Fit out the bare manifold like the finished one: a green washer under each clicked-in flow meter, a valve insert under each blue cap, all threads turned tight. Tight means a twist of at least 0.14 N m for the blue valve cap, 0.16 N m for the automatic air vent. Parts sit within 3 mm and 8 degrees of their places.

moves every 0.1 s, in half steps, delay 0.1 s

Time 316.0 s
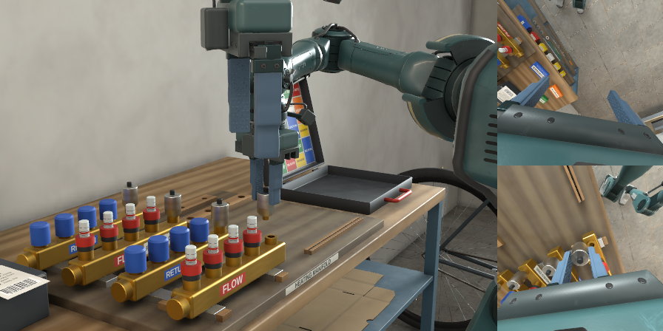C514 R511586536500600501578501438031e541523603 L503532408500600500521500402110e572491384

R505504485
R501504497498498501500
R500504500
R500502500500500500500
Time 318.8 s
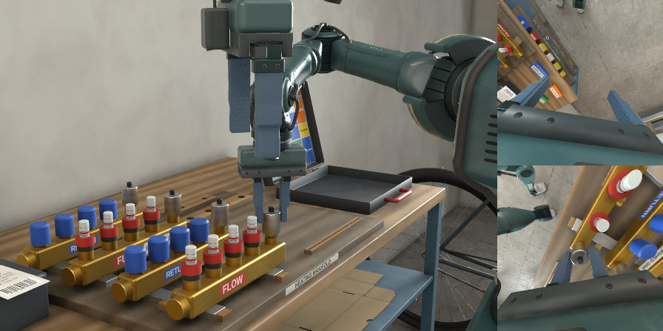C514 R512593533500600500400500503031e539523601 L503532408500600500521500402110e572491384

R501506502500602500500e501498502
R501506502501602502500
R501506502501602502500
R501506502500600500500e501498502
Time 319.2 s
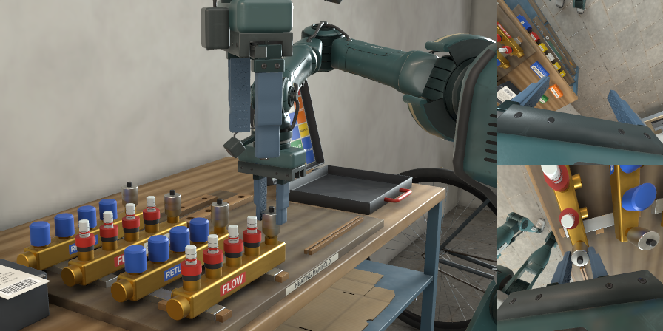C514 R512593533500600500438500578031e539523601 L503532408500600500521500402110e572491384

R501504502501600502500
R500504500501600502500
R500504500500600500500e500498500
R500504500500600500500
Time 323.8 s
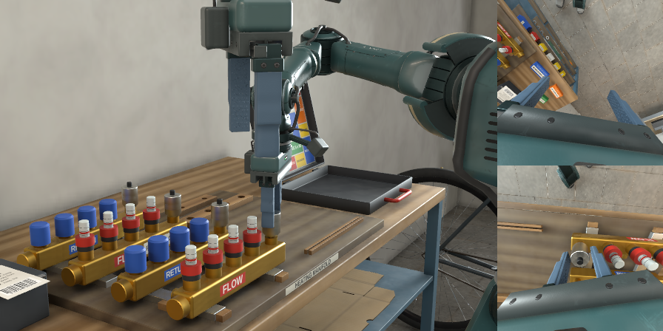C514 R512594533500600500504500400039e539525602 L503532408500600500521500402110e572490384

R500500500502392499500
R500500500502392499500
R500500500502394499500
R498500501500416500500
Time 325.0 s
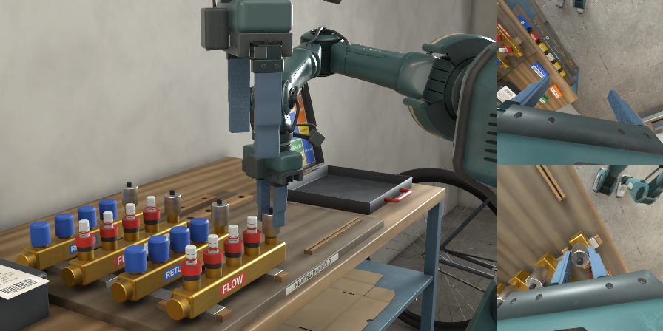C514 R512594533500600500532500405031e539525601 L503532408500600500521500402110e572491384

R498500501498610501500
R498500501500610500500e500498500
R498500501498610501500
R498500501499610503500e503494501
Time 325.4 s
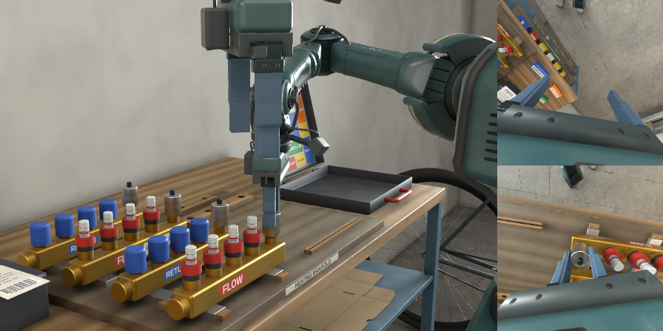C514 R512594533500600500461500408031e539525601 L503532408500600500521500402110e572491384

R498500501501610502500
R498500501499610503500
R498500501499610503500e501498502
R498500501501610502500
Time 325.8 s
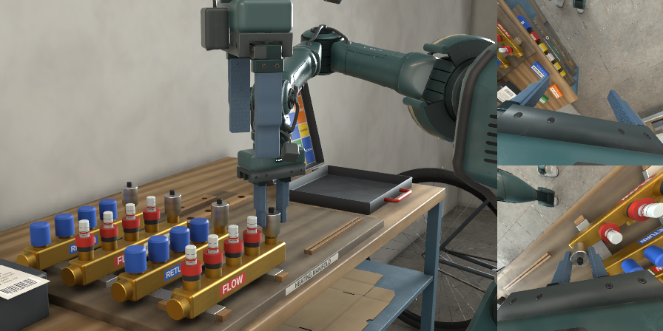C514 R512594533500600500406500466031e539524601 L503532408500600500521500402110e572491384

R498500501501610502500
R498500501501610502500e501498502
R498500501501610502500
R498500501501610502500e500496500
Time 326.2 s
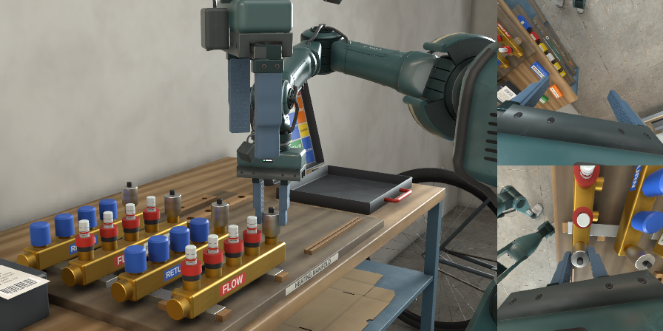C514 R512594533501600500416501555031e539524601 L503532408500600500521500402110e572491384

R498500501501610502500
R498500501501610502500e501492497
R498500501501610502500
R498500501501610502500
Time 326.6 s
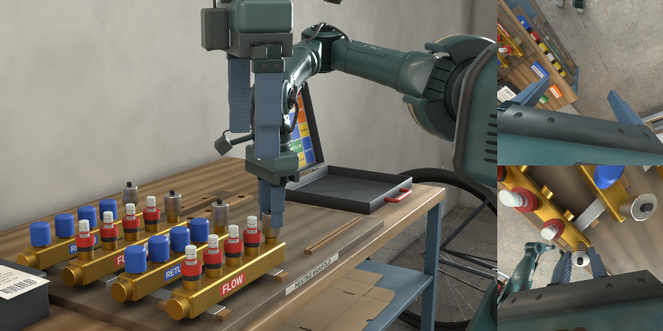C514 R512594533501600499474501597031e539523601 L503532408500600500521500402110e572491384

R500500500501610502500
R500500500501610502500e498492497
R500500500501608502500
R500500500501610502500
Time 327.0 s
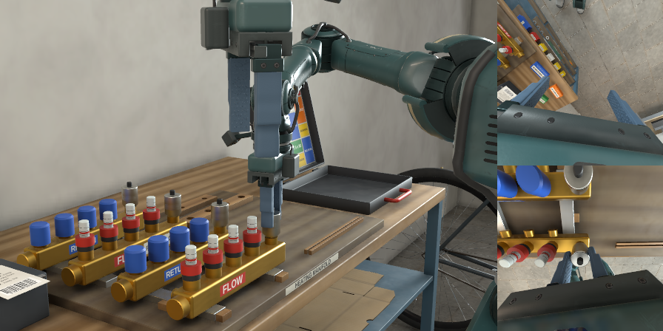C514 R512594533500600499554500584031e539523601 L503532408500600500521500402110e572491384

R498500501500610500500
R500500500500610500500e499496498
R500500500501606502500
R500500500500584500500
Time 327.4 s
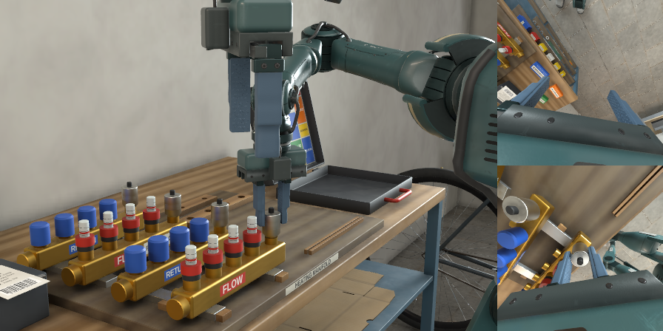C514 R512594533500600500599500511031e539523601 L503532408500600500521500402110e572491384

R500500500500560500500
R500500500500530500500
R498500501500510500500
hold
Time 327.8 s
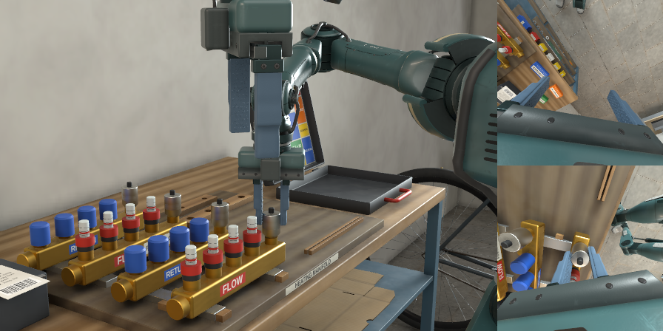C514 R512594533500600500600500490031e539523601 L503532408500600500521500402110e572491384

hold
R500500500500498500510
R500500500500490500508
R500500500500466500500
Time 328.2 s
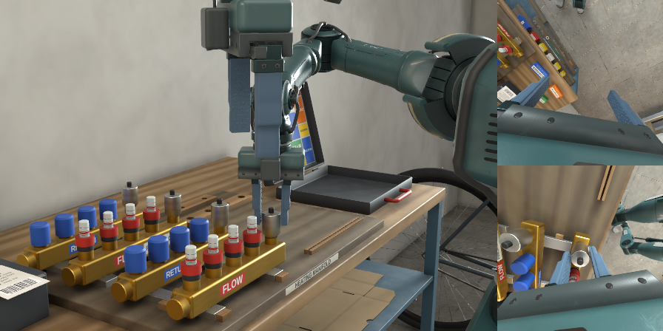C514 R512594533500600500600500493039e539523601 L503532408500600500521500402110e572491384

R500500500500440500500e499498498
R500500500500416500500
R500500500500400500500
R501500502502392499500e501500502
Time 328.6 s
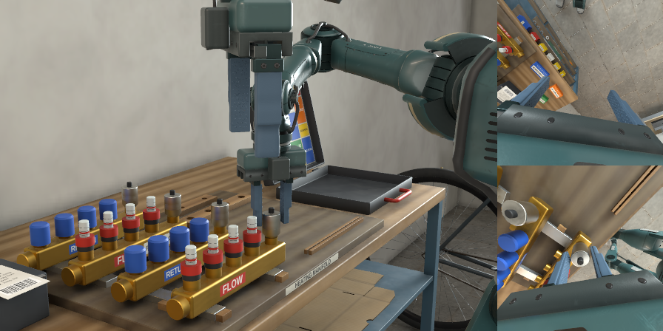C514 R512594533500600500586500550039e539523601 L503532408500600500521500402110e572490384

R500500500500390500500
R499500498500390500500e500498500
R500500500500392500500
R500500500500392500500
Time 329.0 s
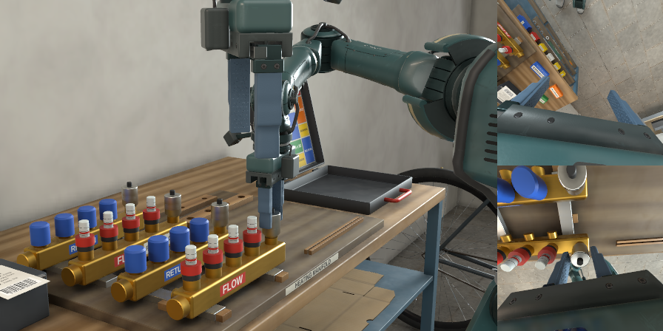C514 R512594533500600500522500598039e539523601 L503532408500600500521500402110e572491384

R500500500500390500500e500500500
R500500500500390500500
R500500500500390500500
R500500500500392500500e501502502
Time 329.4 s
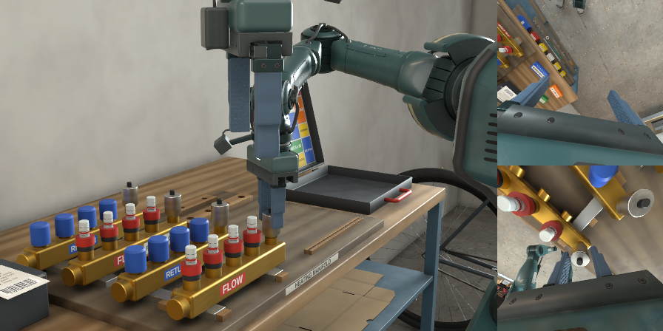C514 R512594533500600500435500576039e539524601 L503532408500600500521500402110e572491384

R500500500500392500500
R500500500500392500500
R501500502500392500500e502496499
R500500500500392500500
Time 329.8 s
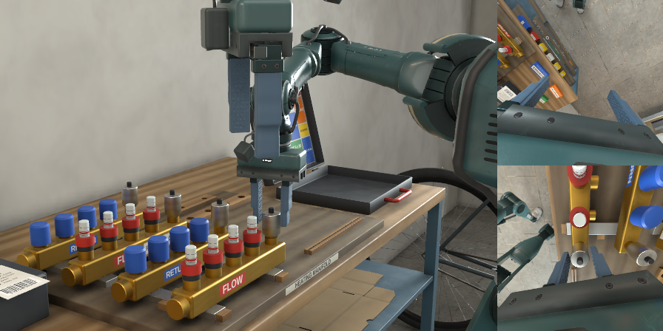C514 R512594533500600500401500515039e539524601 L503532408500600500521500402110e572491384

R500500500500390500500
R500500500502390499500
R500500500502392499500e497500499
R500500500500392500500
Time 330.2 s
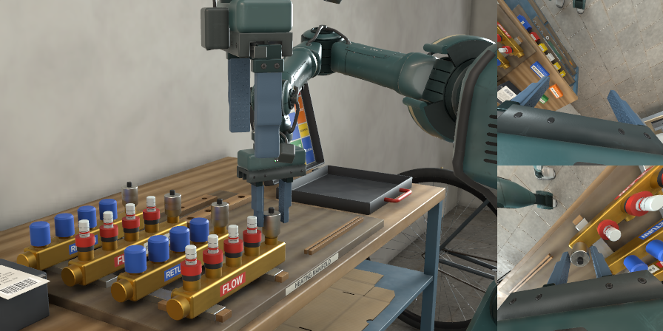C514 R512594533500600500423500437039e539524601 L503532408500600500521500402110e572491384

R500500500500392500500
R500500500500392500500e501500502
R500500500500390500500
R500500500502390499500
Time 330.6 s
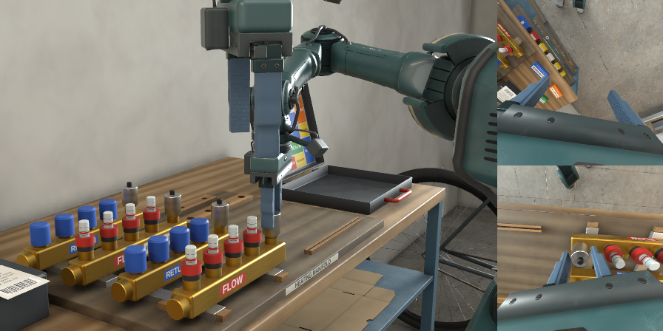C514 R512594533500600500504500400039e539525602 L503532408500600500521500402110e572491384

R500500500502392499500e498496497
R500500500500392500500
R500500500500394500500
R500500500500416500500
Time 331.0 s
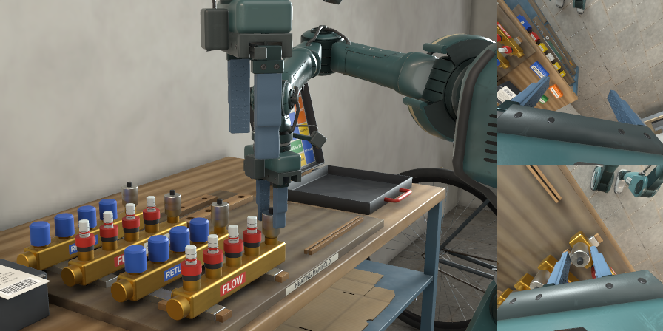C514 R512594533500600500574500432039e539525602 L503532408500600500521500402110e572491384

R500500500500442500486
R500500500500468500500
R500500500500492500500
R500500500500526500500e500494500
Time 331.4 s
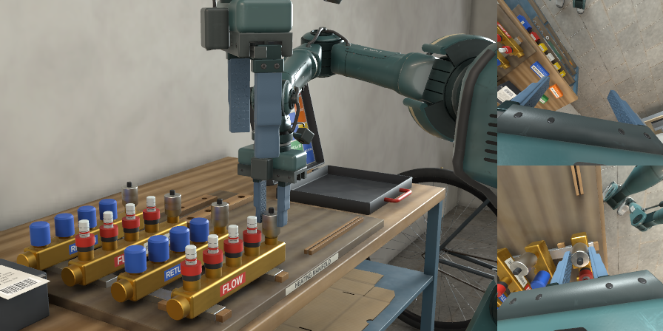C514 R512594533500600500584500446031e539526602 L503532408500600500521500402110e572491384

R500500500500558500500
R500500500500586500493
R498500501500604500500e500498500
R498500501500610500500
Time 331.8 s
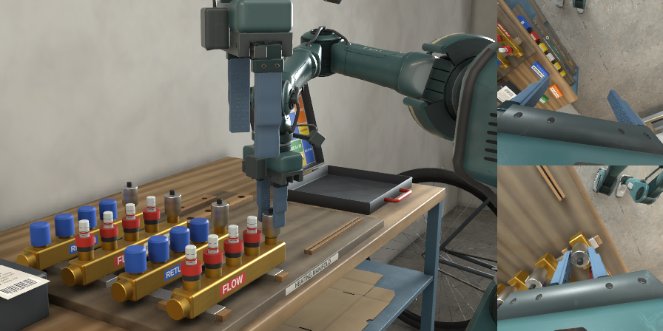C514 R512594533500600500542500409031e539525602 L503532408500600500521500402110e572491384

R498500501500608500500
R498500501500610500500e500496500
R498500501500610500500
R498500501501612502500
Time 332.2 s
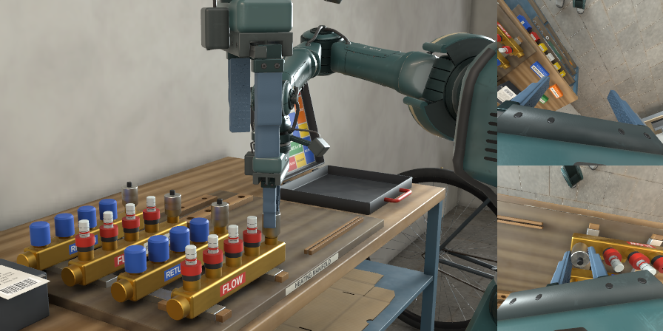C514 R512594533500600500452500412031e538525601 L503532408500600500521500402110e572490384

R498500501501608502500e500498500
R498500501499610503500
R499500503501610502500e502492499
R499500503501610502500
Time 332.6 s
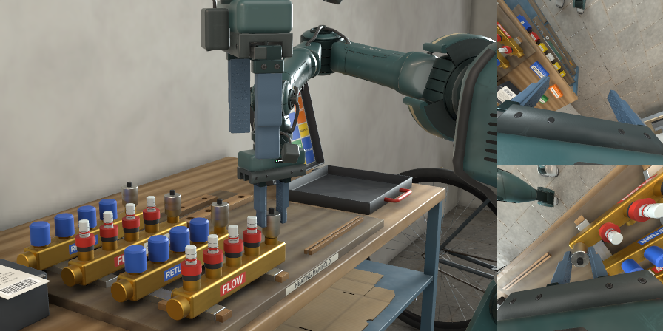C514 R512595533501600500406500466031e539524601 L503532408500600500521500402110e572491384

R499500503501610502500
R499500503501610502500
R499500503501610502500e500496500
R499500503501610502500
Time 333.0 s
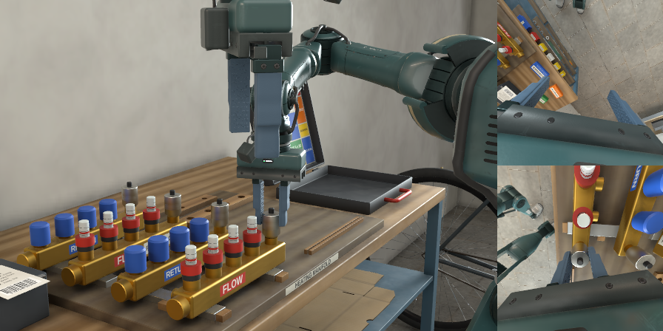C514 R512595533501600500417501555031e539524601 L503532408500600500521500402110e572491384

R499500503501610502500
R501500502501610502500e501498502
R501500502501610502500
R501500502501610502500e501492497
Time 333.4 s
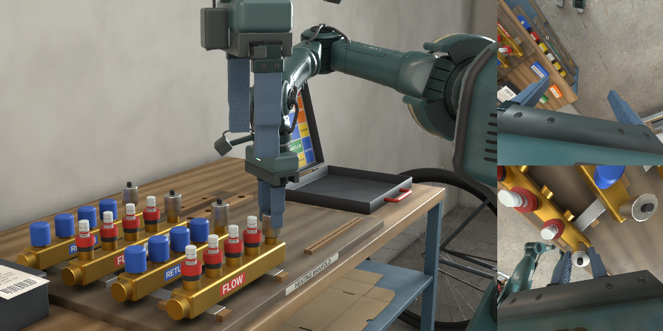C514 R512595533500600499484501599031e539524601 L503532408500600500521500402110e572491384

R501500502501610502500
R501500502501612502500
R501500502501608502500
R501500502500610500500e500496500
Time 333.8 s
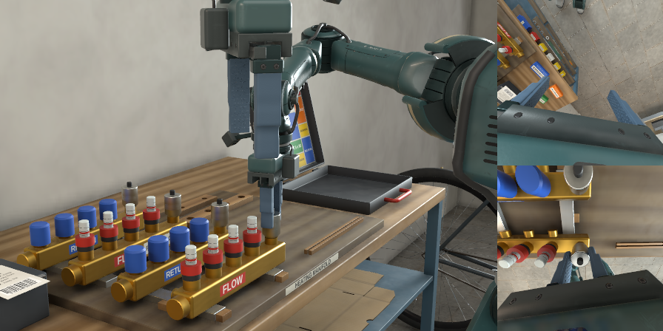C514 R512595533500600499554500584031e539524601 L503532408500600500521500402110e572491384

R500500500500610500500
R500500500500610500500
R500500500500606500500e500498500
R500500500500586500500
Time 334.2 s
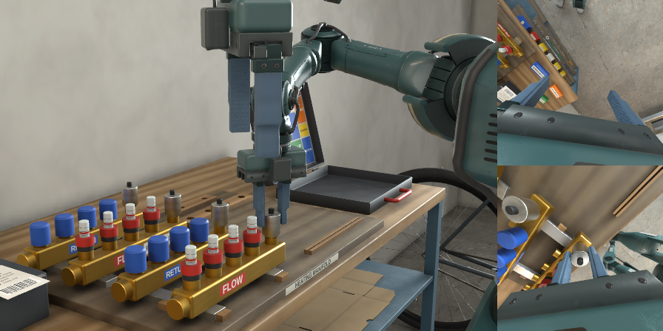C514 R512595533500600500599500511031e539523601 L503532408500600500521500402110e572491384

R500500500500560500500
R500500500500530500500
hold
hold
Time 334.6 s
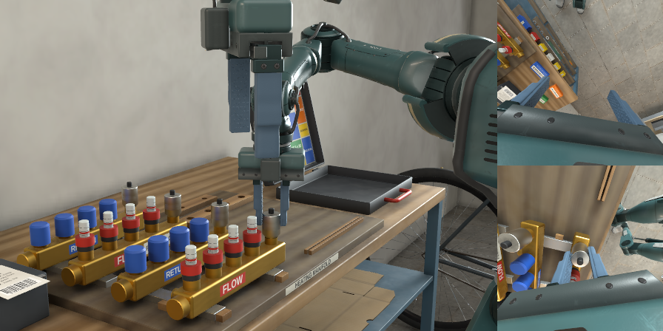C514 R512595533500600500600500491031e539523601 L503532408500600500521500402110e572491384

R500500500500498500510
R500500500500492500508
R500500500500470500500
R500500500500444500500e501498502
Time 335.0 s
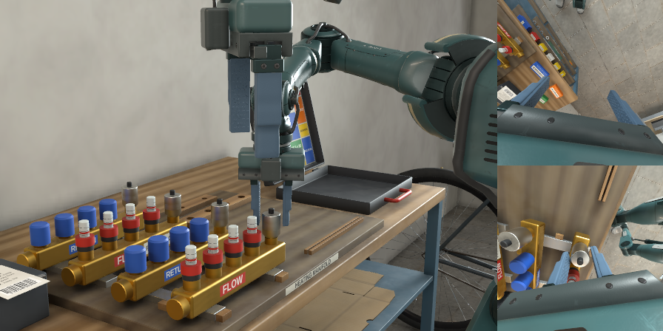C514 R512595533500600500600500507039e539523601 L503532408500600500521500402110e572491384

R500500500500422500500
R500500500500408500500
R500500500500402500500e500500500
R500500500500398500500
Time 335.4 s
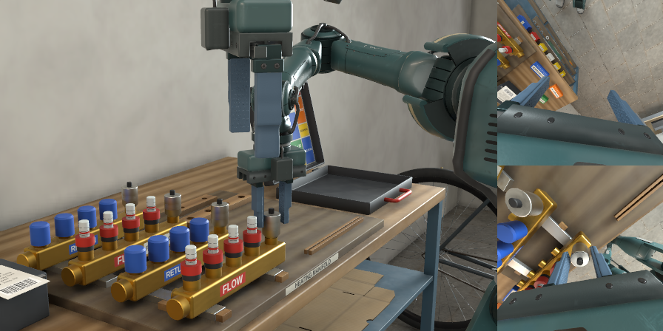C514 R512595533500600500579500562039e539523601 L503532408500600500521500402110e572491384

R500500500500398500500
R498500501501400502500e501496497
R498500501501400502500
R500500500502400499500
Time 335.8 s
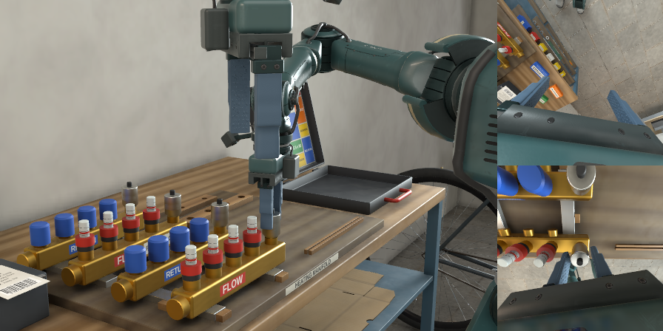C514 R512595533500600500505500600039e539523601 L503532408500600500521500402110e572491384

R500500500502400499500
R500500500500400500500
R502500499500400500500e501498502
R500500500500400500500
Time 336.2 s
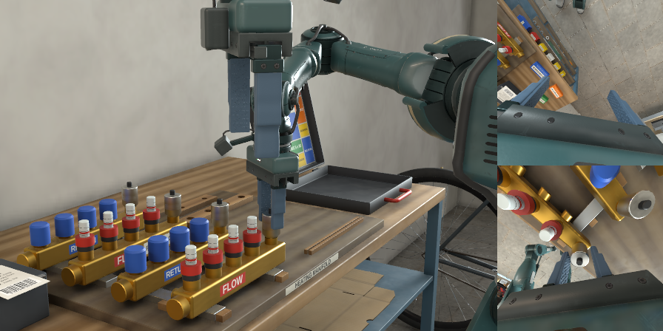C514 R512595533500600500442500582039e539524601 L503532408500600500521500402110e572491384

R500500500500400500500
R500500500502404499500
R500500500502424499500e498494497
R500500500500446500485
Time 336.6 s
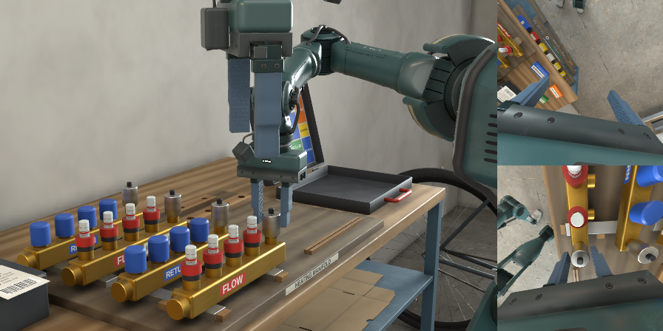C514 R512595533500600500402500522039e538524601 L503532408500600500521500402110e572491384

R500500500500470500500
R500500500500492500500
R500500500500522500500
R500500500500552500500
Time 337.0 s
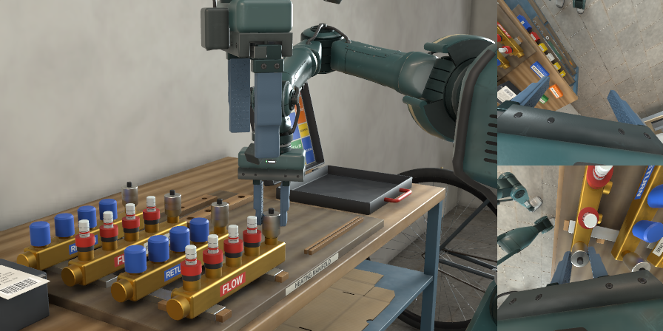C514 R512595533500600500403500526031e539524601 L503532408500600500521500402110e572491384

R500500500500574500500
R500500500498588501500
R498500501498594501500e502494499
R498500501500596500500
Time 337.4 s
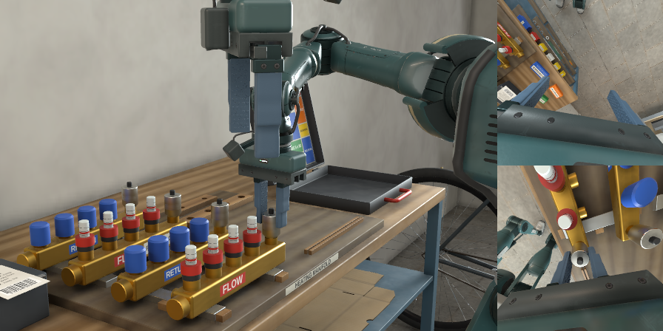C514 R512595533500600500433500574031e539524601 L503532408500600500521500402110e572491384

R498500501500596500500
R498500501498596501500
R498500501498594501500
R498500501498596501500e502492499
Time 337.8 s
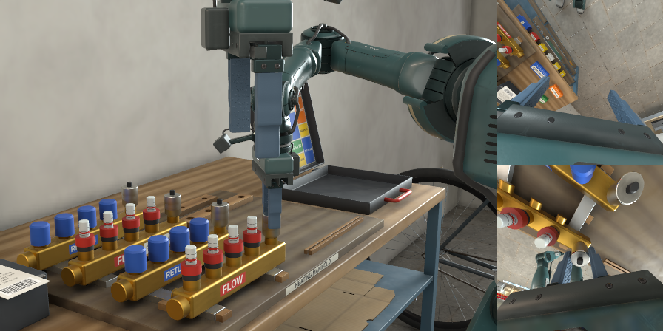C514 R512595533500600500508500600031e539524601 L503532408500600500521500402110e572491384

R498500501501596502500
R498500501501596502500
R498500501499596503500
R498500501501590502500
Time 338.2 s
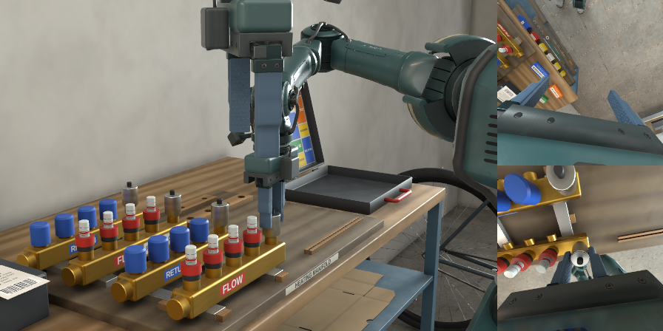C514 R512595533500600500571500570031e539523601 L503532408500600500521500402110e572491384

R499500503500572500500
R499500503500552500500
R499500503500530500500
hold
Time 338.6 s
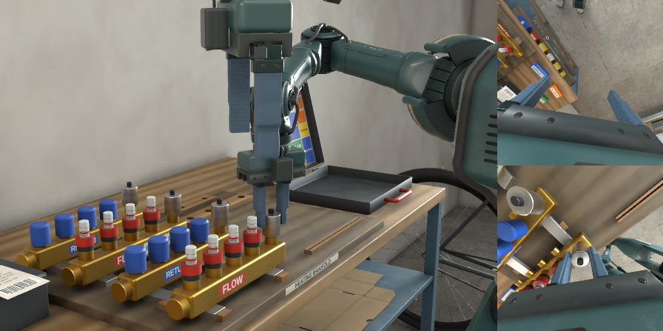C514 R512595533500600500589500546031e539524601 L503532408500600500521500402110e572491384

hold
R500500500500504500510
R500500500500504500508
hold
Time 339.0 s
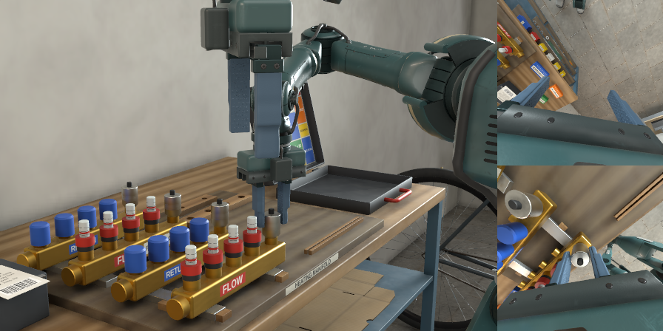C514 R512595533500600500590500544039e539524601 L503532408500600500521500402110e572491384

hold
hold
hold
R500484500e502488499
R500466500e505482501
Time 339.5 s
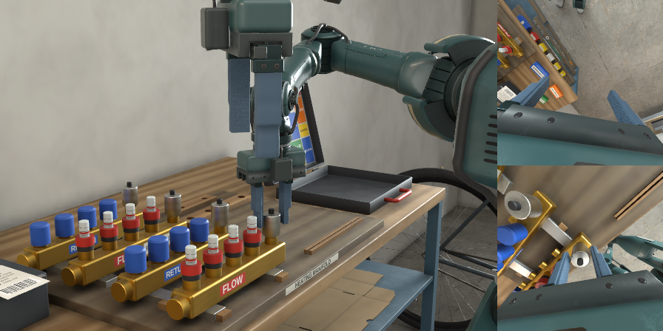C514 R512593533500600500590500544039e539523601 L503532408500600500521500402110e572491384

R504448502e511484507
R508434509500500500540e519486512
R519428528500500500540e538488528
R534430552500500500540
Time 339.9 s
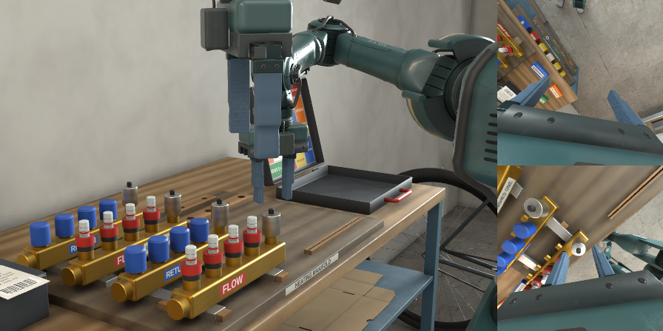C514 R515578537500600500590500543057e544520605 L503532408500600500521500402110e572491384

R543442567500500500540
R546460572502500499540
R542476566502500499539
R533488550
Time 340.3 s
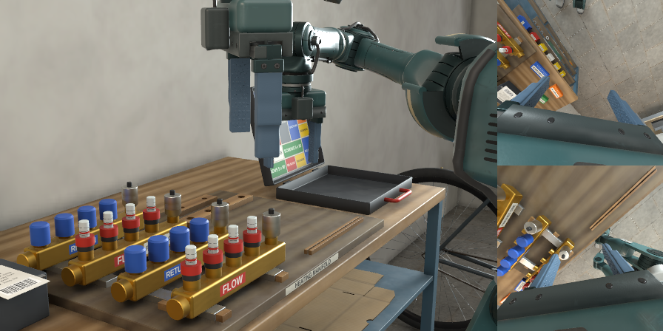C514 R523570550499600500590501543089e560526615 L503532408500600500521500402110e572491384

R518496529
hold
hold
hold
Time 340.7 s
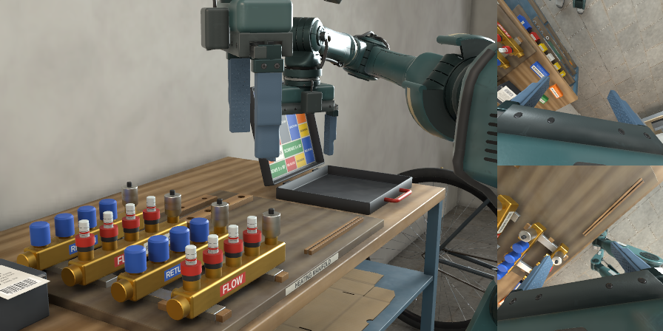C514 R525570554500600500590500544110e564529617 L503532408500600500521500402110e572491384

hold
hold
hold
hold
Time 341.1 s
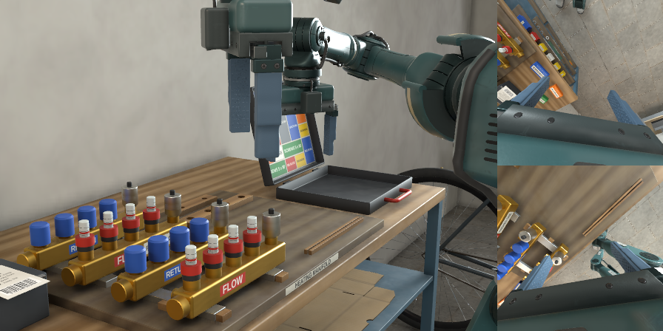C514 R525570554500600500590500543110e563529617 L503532408500600500521500402110e572491384

hold
hold
hold
hold
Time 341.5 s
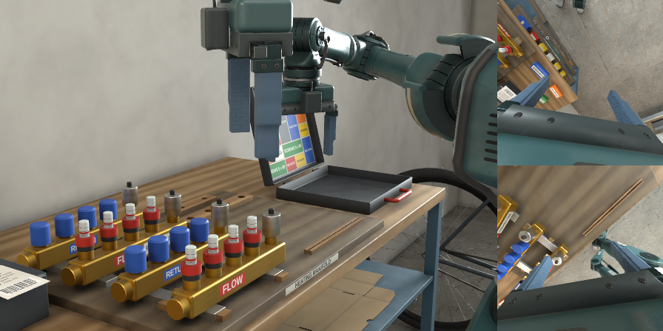C514 R525570554500600500590500543110e563529617 L503532408500600500521500402110e572491384

done
